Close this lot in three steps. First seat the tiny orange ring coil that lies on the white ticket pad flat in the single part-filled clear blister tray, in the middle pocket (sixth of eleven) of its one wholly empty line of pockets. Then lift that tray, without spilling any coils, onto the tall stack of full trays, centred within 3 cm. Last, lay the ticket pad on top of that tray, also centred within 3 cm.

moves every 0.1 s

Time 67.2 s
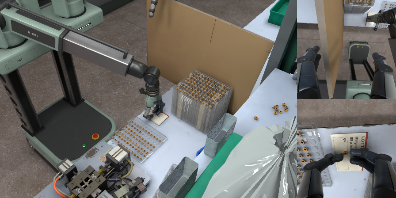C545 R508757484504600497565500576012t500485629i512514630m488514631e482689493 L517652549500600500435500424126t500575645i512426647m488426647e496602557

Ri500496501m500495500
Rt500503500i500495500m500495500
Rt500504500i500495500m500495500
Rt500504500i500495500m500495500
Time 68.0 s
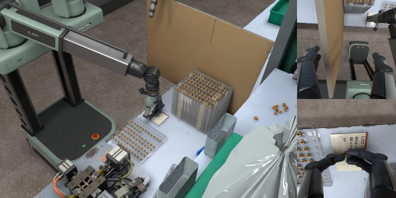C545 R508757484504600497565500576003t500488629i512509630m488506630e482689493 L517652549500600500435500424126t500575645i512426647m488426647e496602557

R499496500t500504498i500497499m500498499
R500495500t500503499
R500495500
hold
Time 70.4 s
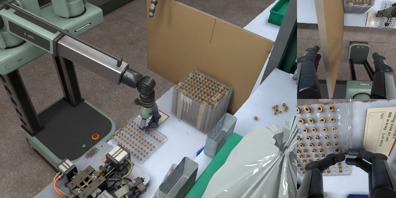C545 R504755465506600495565500576001t500489629i512509631m488504629e478687477 L517652548500600500435500424126t500575645i512426647m488426647e496602557

R500503499
R499505499
R499505500
Rt500502499i500495496
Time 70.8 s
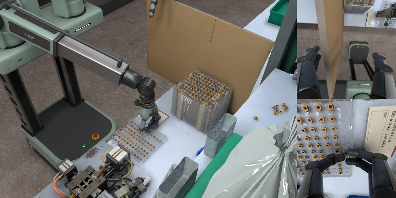C545 R504756464506600494565500576001t500489629i512509631m488504629e478689477 L517652548500600500435500424126t500575645i512426647m488426647e496602557

R500502500i500496497
Rt500501500i500499499
Rt500499500i500501501m500501500
Rt500497499i500504501m500504500
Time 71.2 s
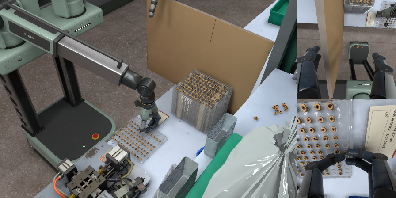C545 R504757464506600494565500576002t500488630i512509630m488504629e478689477 L517652548500600500435500424126t500575645i512426647m488426647e496602557

Rt500495499i500506501m500506500
Rt500497500
Rt500498500i500505501
Ri500505501
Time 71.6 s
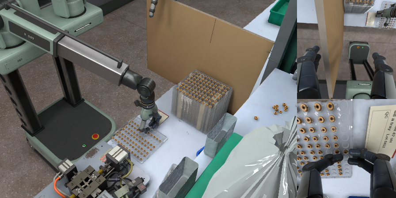C545 R504757464506600494565500576010t500484629i512513630m488510629e478689477 L517652548500600500435500424126t500575645i512426647m488426647e496602557

Ri500504502
Ri500504502
hold
Ri500504502
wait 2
R500496500i500503503
R500492500t500495500i500509502m500508500
R500486500t500494500i500511501m500510501
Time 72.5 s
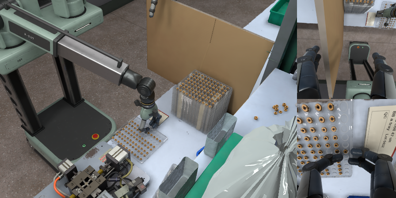C545 R504756464506600494565500576013t500484629i512517632m488510629e478688477 L517652548500600500435500424126t500575645i512426647m488426647e496602557

R499482499i500505499
R499482499i500500498m500506501
R499486499m500503501
R500491500
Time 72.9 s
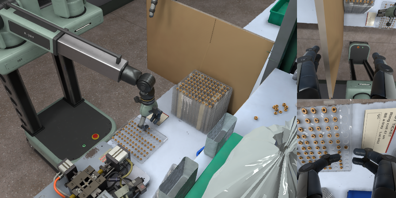C545 R504750464506600494565500576027t500478629i512523631m488520630e477684477 L517652548500600500435500424126t500575645i512426647m488426647e496602557

hold
Ri500499500
hold
hold
R500493500 L500495500499500499500
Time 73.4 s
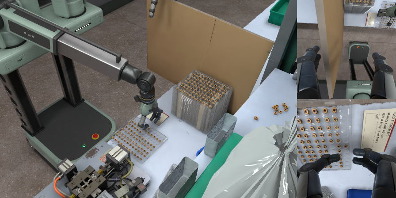C545 R504749464506600494565500576026t500478629i512521631m488521630e478683477 L517652548500600500435500424126t500575645i512426647m488426647e496602557

R499486500 L500490500497500497500
R498476499 L500480500495500493500
R497467499 L499472499492500490500
R495454497501500502500 L497464496490500488500
